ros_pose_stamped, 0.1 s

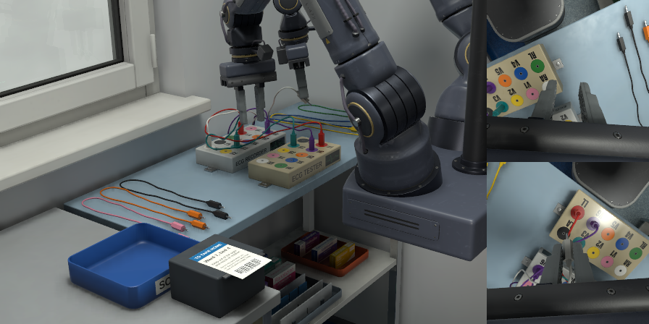R 432 -74 165, -12 -9 -99, -63 78 0, 13. L 421 133 163, -12 6 -99, 48 88 -1, 28. Base. Camera -616 1417 707, 59 -72 -36, -78 -63 -3
right_pose: {position: {x: 0.4321, y: -0.0739, z: 0.1646}, orientation: {x: 0.331, y: -0.941, z: 0.023, w: 0.070}}
right_gripper: {position: 0.0129}
left_pose: {position: {x: 0.4213, y: 0.1325, z: 0.1627}, orientation: {x: -0.249, y: -0.966, z: -0.014, w: 0.067}}
left_gripper: {position: 0.0282}
base: {forward: 0.0000, left: 0.0000, turn_left: 0.000}

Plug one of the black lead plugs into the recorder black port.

right_pose: {position: {x: 0.4336, y: -0.0262, z: 0.1682}, orientation: {x: 0.368, y: -0.930, z: -0.001, w: 0.002}}
right_gripper: {position: 0.0000}
left_pose: {position: {x: 0.4235, y: 0.1739, z: 0.1559}, orientation: {x: -0.200, y: -0.971, z: -0.026, w: 0.129}}
base: {forward: -0.0001, left: -0.0002, turn_left: 0.000}
